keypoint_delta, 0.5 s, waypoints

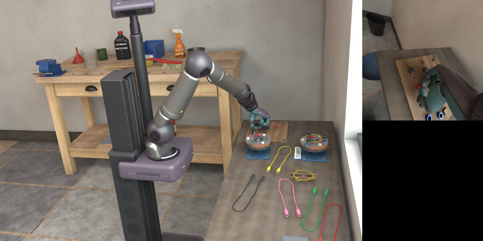R 278 823 1733, -11 99 -4, 92 12 38, 0, tips 18 36 106, 19 55 108, 7 43 69, -9 40 61, -21 40 55. Base. Camera 829, -4 39 92, 99 10 0

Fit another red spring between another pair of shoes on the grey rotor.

R497434475501500513503499507t500507497i501495497m500501495r500501496l500501497 B500500500
